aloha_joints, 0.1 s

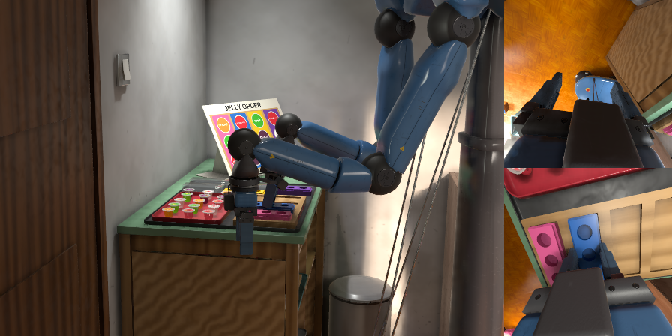R joints -10 -5 118 -6 -101 24, 439 -175 52, 23 -7 -97, -27 -96 0, 43. L joints 1 19 90 0 -109 -1, 545 224 57, 0 0 -100, 0 -100 0, 94. Torso joints 697. Base. Camera 680 1712 524, -10 -98 -19, -99 10 1
[0.019, 0.333, 1.576, 0.000, -1.909, -0.019, 1.00, -0.180, -0.085, 2.066, -0.111, -1.763, 0.424, 0.46, 0.697, 0.000, 0.000, 0.000]

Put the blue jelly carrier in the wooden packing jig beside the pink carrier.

[0.019, 0.333, 1.577, 0.000, -1.909, -0.019, 1.00, -0.180, -0.086, 2.061, -0.111, -1.756, 0.425, 0.35, 0.697, 0.000, 0.000, 0.000]
